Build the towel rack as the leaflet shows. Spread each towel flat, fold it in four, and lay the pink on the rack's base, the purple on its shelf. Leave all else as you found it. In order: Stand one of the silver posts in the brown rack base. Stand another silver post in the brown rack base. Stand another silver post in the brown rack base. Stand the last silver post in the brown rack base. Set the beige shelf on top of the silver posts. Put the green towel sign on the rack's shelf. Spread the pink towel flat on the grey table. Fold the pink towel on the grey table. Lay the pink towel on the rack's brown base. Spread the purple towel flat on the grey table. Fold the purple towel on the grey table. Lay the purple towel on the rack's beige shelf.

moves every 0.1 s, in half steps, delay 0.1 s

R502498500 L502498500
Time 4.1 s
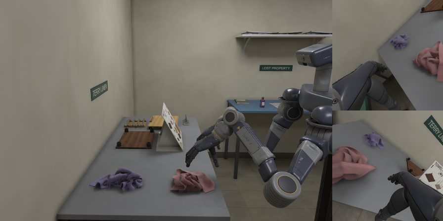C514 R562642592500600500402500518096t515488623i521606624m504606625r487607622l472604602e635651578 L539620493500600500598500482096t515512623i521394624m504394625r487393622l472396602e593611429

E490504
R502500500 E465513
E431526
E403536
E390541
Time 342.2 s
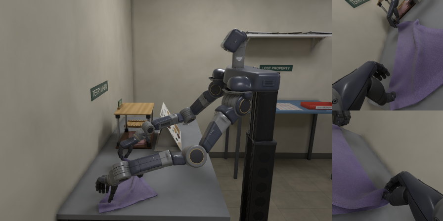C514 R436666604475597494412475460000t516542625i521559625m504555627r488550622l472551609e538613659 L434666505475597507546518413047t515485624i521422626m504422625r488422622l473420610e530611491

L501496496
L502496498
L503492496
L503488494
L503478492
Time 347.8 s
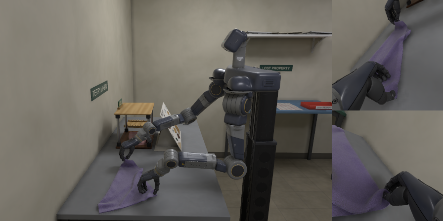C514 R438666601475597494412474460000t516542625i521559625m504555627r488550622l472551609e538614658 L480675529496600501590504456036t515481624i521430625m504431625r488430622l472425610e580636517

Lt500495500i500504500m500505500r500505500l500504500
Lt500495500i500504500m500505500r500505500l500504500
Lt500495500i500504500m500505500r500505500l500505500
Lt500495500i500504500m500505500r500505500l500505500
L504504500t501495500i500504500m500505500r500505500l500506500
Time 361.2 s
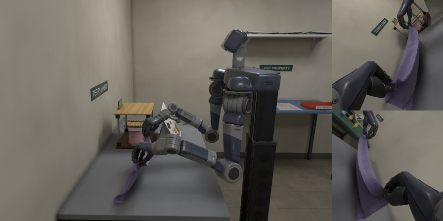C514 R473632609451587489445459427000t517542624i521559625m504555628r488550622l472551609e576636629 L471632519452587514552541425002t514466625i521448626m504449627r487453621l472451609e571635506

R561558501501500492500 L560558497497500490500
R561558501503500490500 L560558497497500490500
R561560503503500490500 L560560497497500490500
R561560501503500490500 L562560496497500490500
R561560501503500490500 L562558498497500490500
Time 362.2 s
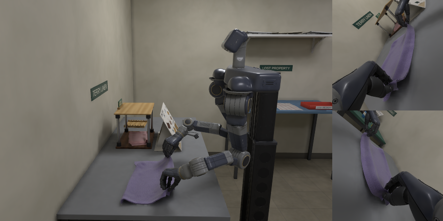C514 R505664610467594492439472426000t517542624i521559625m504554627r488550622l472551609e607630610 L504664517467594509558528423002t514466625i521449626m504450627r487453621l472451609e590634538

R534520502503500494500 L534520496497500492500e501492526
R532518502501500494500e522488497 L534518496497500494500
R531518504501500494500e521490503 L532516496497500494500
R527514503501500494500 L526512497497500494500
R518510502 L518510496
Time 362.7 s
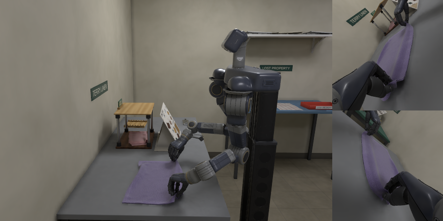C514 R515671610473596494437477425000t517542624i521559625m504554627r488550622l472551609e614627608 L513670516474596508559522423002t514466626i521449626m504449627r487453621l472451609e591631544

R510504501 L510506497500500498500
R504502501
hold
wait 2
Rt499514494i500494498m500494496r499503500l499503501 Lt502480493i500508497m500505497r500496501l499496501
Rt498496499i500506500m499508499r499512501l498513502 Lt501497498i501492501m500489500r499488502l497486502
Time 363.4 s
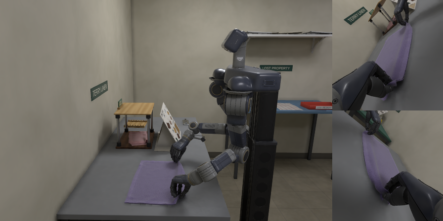C514 R517672610474596494437478426000t517542624i521559625m504554627r488550622l472551609e615626607 L516672516475597507559521422002t514466626i521449626m504449627r487453621l472451609e591631545

R502498502t498477500i500517500m500518499r500523501l498525501 Lt501515499i500477500m500477499r499473501l498474501
Rt498471500i500519500m500521499r500525500l500523500 Lt500521499i499474499m501475499r500472500l501474499
Rt499476500i500514500m501516499r501515499 Lt500520500i499479498m501485498r501482499
Rt499489500m500510499r500510499l502509498 Lt500510500i500490499m500491499r501491499l502491498
Lt500503500i500497500
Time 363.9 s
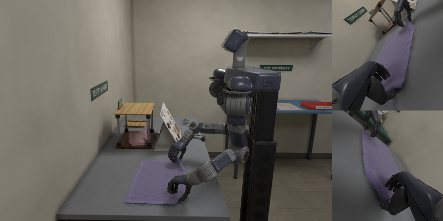C514 R517672611474596494437479426049t515515624i521580625m504577625r488577622l471579611e615626607 L516672516475597507560521422048t515485624i521421625m504423625r487422622l472420610e591631545

hold
R502500500
hold
L504500500
R504500501 L506500499
R506500501 L506498497
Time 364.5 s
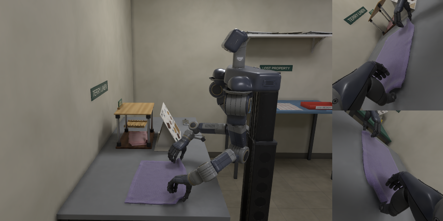C514 R518672611474596494437479425053t515513625i521581625m504581625r487581622l472583609e615626607 L516672516475597507560521422052t515487624i521420625m504420625r487419622l472418609e591631545

R506498501e505500505 L506498497
R504498503e507500511 L506500497
R504500503e508498513 L506500497
R506500503
R506500501 L504500498
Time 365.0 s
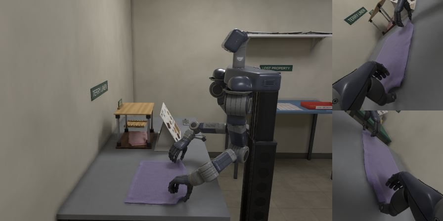C514 R519672611474596494437479425053t515513625i521581625m504581625r487581622l472583609e617625609 L517672515475597507560521422052t515487624i521420625m504420625r487419622l472418609e591631545

R504498501 L506498497
R504494503 L508494497
R506484503 L508484497
R510470503 L507470495
R511458505 L507456495
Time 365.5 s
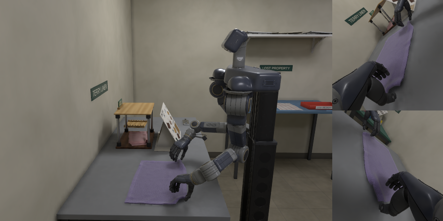C514 R520670612474596494437479426053t515513625i521581625m504581625r487581622l472583609e618625609 L519669514475597507560521422052t515487624i521420625m504420625r487419622l472418609e591631546

R509448505500502498500 L509448495500498500500
R503450506500508498500 L501452494502494498500
R493460507500516496500 L489462491501486496500
R479474509497528492500 L472474489501476492500
R467486510497538488500 L458486489503466490500
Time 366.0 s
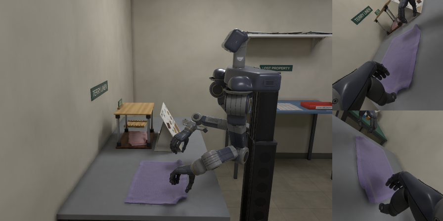C514 R519657614477597496427480435053t515513625i521581625m504581625r487581622l472583609e618624608 L517657511478597505569519430052t515487624i521420625m504420625r487419622l472418609e590632543

R461494509497544488500 L452494488502462488500
R461494509497546488500 L450496486502460488500
R461494509497546488500 L448496486501458490500
R461496509497546488500 L448496488501458490500
R461496511497544488500 L452496488503460490500
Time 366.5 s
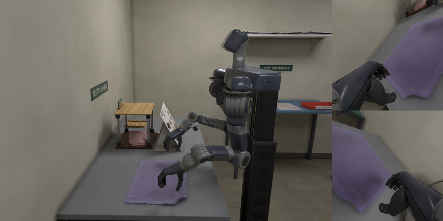C514 R508656617489599501405489472053t515513625i521581625m504581625r487581622l472583609e610629610 L503656508489599500592510462052t515487624i521420625m504420625r487419622l472418609e589634535

R463496511497542488500 L454496488503462490500
R471496508497536490500 L463496491503470492500
R481496506497526494500 L475496493501478494500
R492498503500514496500 L487498496500488498500
L498498498500496500500
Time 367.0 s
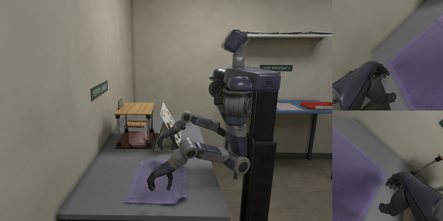C514 R501655619497600501400497501053t515513625i521581625m504581625r487581622l472583609e601633615 L494655505497600500599503486052t515487624i521420625m504420625r487419622l472418609e585636526

R502500500 L502498502
hold
hold
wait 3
R500498500
hold
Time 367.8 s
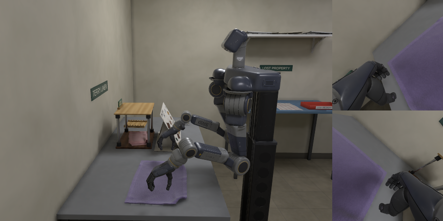C514 R501655619497600501400497500053t515513625i521581625m504581625r487581622l472583609e600633616 L494655505497600500599503486052t515487624i521420625m504420625r487419622l472418609e585636526

hold
R500500500 L500500500
R488506498 L489506505500498500500
R473512493498498500500 L471512512500496500500
R456518489498494500500 L454518518500496500500
R442524485500492502500 L442524521500494500500
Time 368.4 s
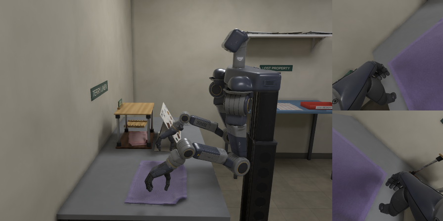C514 R497657618497600500400497499053t515513625i521581625m504581625r487581622l472583609e595635620 L489657507497600500599503488052t515487624i521420625m504420625r487419622l472418609e583636521

R437526484500494502500 L437526526500494500500
R437526484498494502500 L437526526500494502500
R437526484498494500500 L438524524500492502500e459494449
R440524485500494502500 L440524524500492502500
R450526486500494502500 L450528520500494502500
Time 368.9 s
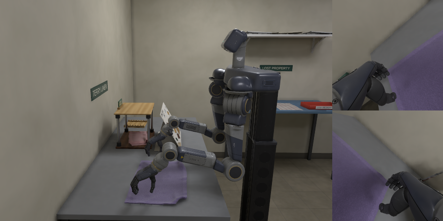C514 R480664613497600499400497493053t515513625i521581625m504581625r487581622l472583609e581636628 L473664513497600500600503493052t515487624i521420625m504420625r487419622l472418609e574636510

R463528491 L464528517
R481530494498498502500 L481530508500498502500
R498530498 L496530502
R504524501 L504524500
R502516502 L504516500500500500500
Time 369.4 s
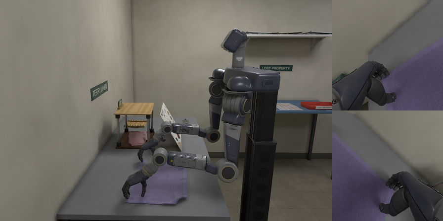C514 R471673611496600499401496490053t515513625i521581625m504581625r487581622l472583609e574636631 L464673516497600500600503496052t515487624i521420625m504420625r487419622l472418609e568634505

R498510500 L498510500
R492506501 L494504501
R482504500t500501500 L486504502500502500500
R472504501500502500500t501503500 L478504501
R466504500e464494521 L474504501500502500500
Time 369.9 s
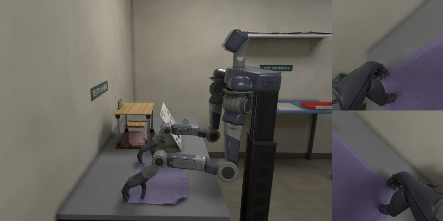C514 R469674611496600499401496490055t515511624i521581625m504580625r487581622l472583609e572636632 L462675516497600500600503496053t515488624i521420625m504420625r487419622l472418609e567634504

R466504500500502500500t501504500 L472504501
R466504502 L472504501500502500500t500498500
R466504500500502502500t500504500 L474504501
R466504500500504502500t500504500 L474504501500502502500t501497500i501500500m501499500
R466504502t500505500 L472504501500504502500
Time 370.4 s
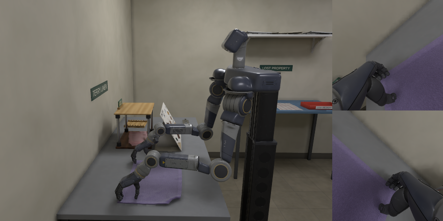C514 R459674611496600499400496493054t515512624i521581625m504580625r487581622l472583609e560633637 L454675516497600500600503494053t515488624i521420625m504420625r487419622l472418609e557630500

R466504500 L472504501m500498500
R466502500500502500500 L472504501500502500500
R466502502 L472504501500502500500
R466502502500502502500 L474504501t500497500i499499500
R472502499500502502500 L478504501500502502500
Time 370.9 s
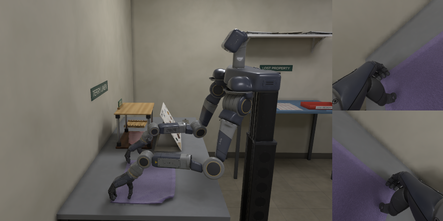C514 R449674612497600499400497494051t515514624i521581625m504580625r487581622l472583609e550629638 L446675517497600500600503492053t515487624i522420625m504419625r487419622l472418609e549627497

R478502501 L482502502e481486490
R488496501t500502500 L492496501e489490491
R498488500 L500490498
R506474501t500501500 L506474499m500501500
R517462504t500499500 L516462498t501500500
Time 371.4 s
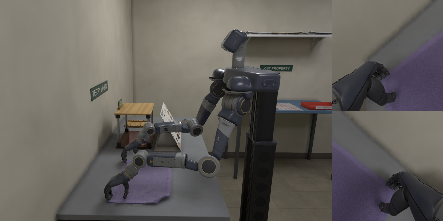C514 R445673612497600500400497495050t515516624i521581625m504580625r487581622l472583609e548627638 L443673517497600500600503491051t515485624i521419625m504419625r487419622l472418609e547625496

R537460507t500498500 L537460493t500501500
R558466511 L557464487t500502500
R568468512t500498500 L568466483
R572468513 L572468483
R572470515 L572470483
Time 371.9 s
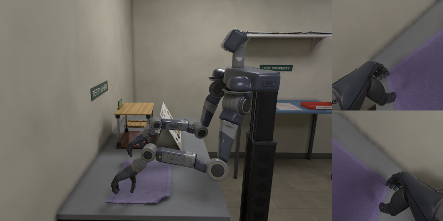C514 R456664614496600499400496495051t515514624i521581625m504580625r487581622l472583609e557632638 L454664514496600500600504491052t515486624i521419625m504420625r487419622l472418609e557629497

R570472513 L568472483
R558478511 L557476487
R541484509 L541484491
R521492505 L522492495
hold
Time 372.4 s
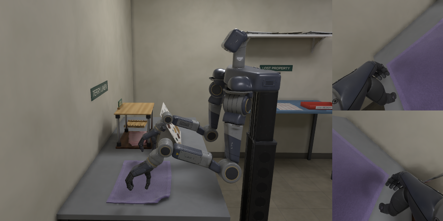C514 R473657617496600499400496495052t515513624i521581625m504580625r487581622l472583609e572635633 L470657510496600500600504491052t515487624i521419625m504420625r487419622l472418609e570634504

hold
hold
R501506496 L500508504
R499518490500502500500 L499518506
R496532484 L497530510500502500500
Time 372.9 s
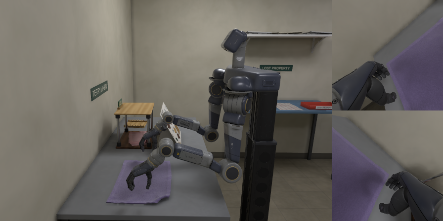C514 R473658617496600500400496495052t515513624i521581625m504580625r487581622l472583609e572635633 L470658510496600500600504491052t515487624i521419625m504420625r487419622l472418609e571634504

R494540481 L496540515
R494542481 L494544515
R496540484 L495540511500500500500
R499536492 L499534506
R501530496 L500530502
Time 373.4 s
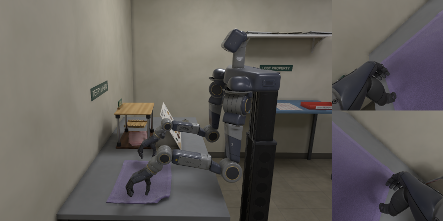C514 R471668613497600500400497496052t515513624i521581625m504580625r487581622l472583609e573636632 L469668513497600500599503490052t515487624i521419625m504420625r487419622l472418609e572635507

R504524500 L502524502
R502520500 L502518500
R500512502 L502514500
R502506500 L502508500
hold
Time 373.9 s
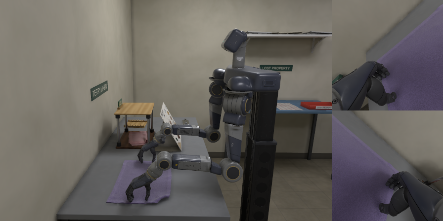C514 R471674612496600500400496496053t515513624i521581625m504580625r487581622l472583609e574636631 L469675514497600500599503490052t515487624i521419625m504420625r487419622l472418609e573635508

hold
hold
Rt500505500i500495500m500495500r500495500l500494500 Lt500495500i500505500m500505500r500505500l500506500
R502506502 L502506500
Ri500495500m500495500r500495500l500495500 Li500505500m500505500r500505500l500506500
Rt500505500i500495500m500496500r500495500l500494500 Lt500495500i500505500m500505500r500505500l500506500
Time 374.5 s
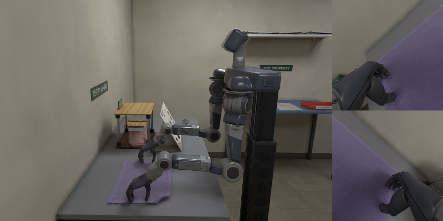C514 R471675612496600500400496496048t515514624i521577625m504577625r487578622l472578609e574636631 L469675514497600500599503490047t515485624i521423626m504423625r487423622l472422609e573635508

R500508500i500495500m500496500r500494500 Li500505500m500505500r500505500l500506500
Rt500505500i500495500m500496500r500494500l500495500 L500508502t500496500i500505500m500505500r500506500l501506500
Ri500495500m500496500r500494500l500495500 Lt500495500i500506500m500505500r500506500l501506500
Rt500506500i500495500m500496500r500494500l500495500 Li500506500m500505500r500506500l500505500
R500506502i500495500m500496500r500494500l500495500 Lt500494500i500506500m500505500r500506500l500505500
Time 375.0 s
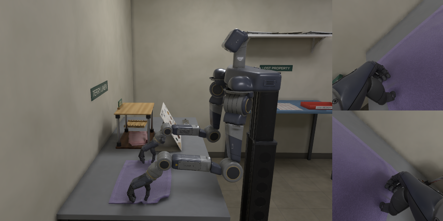C514 R471675612497600500400497496039t515516624i521570625m504571625r487569622l472570609e574636632 L469675514497600500599503490038t515483624i521430626m504431625r488431622l473432609e572635507

Rt501506500i500494500m500496500r500494500l500495500 Lt500494500i500506500m500505500r500506500l500505500
Rt501507500i500494500m500496501r500494500l501495500 L502506500t500494500i500506500m500505500r500506500l500505500
R502506500t500507500i500494500m500496501r500494500l501495500 Lt500494500i500506500m500505500r500506500l500504500
Rt500507500i500494500m500495500r500494500l500495500 Lt500493500i500507500m500505500r500506500l500504500
Rt500507500i500493500m500494500r500494500l500495500 L502508502t500493499i500507499m500505500r500506500l500505500
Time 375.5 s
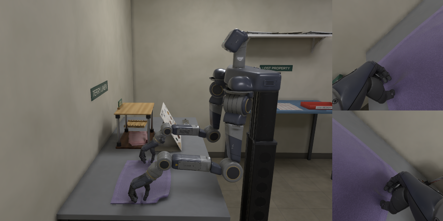C514 R471674612497600500400497496026t515522625i521562626m504564626r487559622l473562609e574636632 L469675513497600500599503490024t515478625i521439626m504439625r487441622l472439609e573635508

Rt500508500i500493500m500494500r500494500l500495500 Lt500493499i500508499m500505500r500506500l500505500
Rt500508500i500492500m500495500r500494499l500495500 Lt500493500i500507499m500505500r500506499l500505500
Rt500508500i500492499m500494500r500494499l500495500 Lm500504500r500506499l500505500
Rt501509499i500492498m500494500r500495500l500495500 Lt500498500i500506499m500504500l500505500
R502506502t501509499m500494500l500495500 Lm500504500l501504500
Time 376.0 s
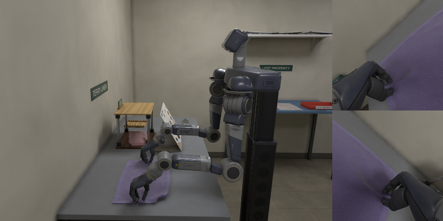C514 R471674612496600500400496496009t514529625i521553626m504555626r487550621l472554609e574636631 L469675514496600500599504490010t514472625i521447626m504446625r487451621l472447609e573635508

Rt501505499m500494500 Li500505498m500504500
Rt501507498i499497499m500498499 Lm500505500
Rt502515496i499492497m500497498 Lt501494499i500501500m500499500
Rt503522493i498489495m501495497 Lt501487497i500504499m500500499
Rt503524492i498487495m501494497 Lt502480495i499508497m500502498
